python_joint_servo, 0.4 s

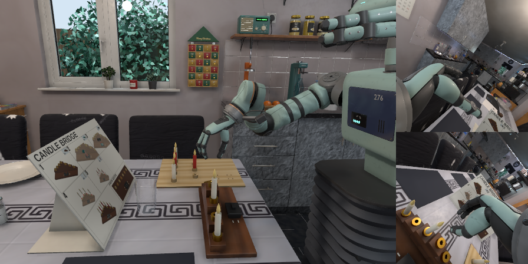R joints 66 14 -36 94 58 -113 81, 563 31 226, 10 2 -99, 97 24 11, 28, tips 13 18 104, 19 60 105, 5 58 105. L joints 14 77 34 138 69 -85 157, 457 357 504, 85 -51 -15, -52 -85 -4, 81, tips 13 10 103, 18 -89 104, 3 -89 105. Torso joints 233. Base. Camera 637 672 464, -5 -96 -26, -100 5 2
right.servo_j([1.153, 0.251, -0.631, 1.640, 1.017, -1.981, 1.415])
right.gripper.move(0.028)
right.move_thumb(0.013, 0.018, 0.104)
right.move_index(0.019, 0.060, 0.105)
right.move_middle(0.005, 0.058, 0.105)
left.servo_j([0.249, 1.340, 0.599, 2.410, 1.201, -1.485, 2.734])
left.gripper.move(0.081)
left.move_thumb(0.013, 0.010, 0.103)
left.move_index(0.018, -0.089, 0.104)
left.move_middle(0.003, -0.089, 0.105)
torso.move(0.233)
base.move(0.000, 0.000, 0.000)

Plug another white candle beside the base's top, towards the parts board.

right.servo_j([1.063, 0.468, -0.579, 1.810, 0.850, -1.764, 1.313])
right.gripper.move(0.029)
right.move_thumb(0.012, 0.018, 0.104)
right.move_index(0.020, 0.060, 0.105)
right.move_middle(0.005, 0.060, 0.105)
left.servo_j([0.248, 1.338, 0.598, 2.410, 1.200, -1.484, 2.733])
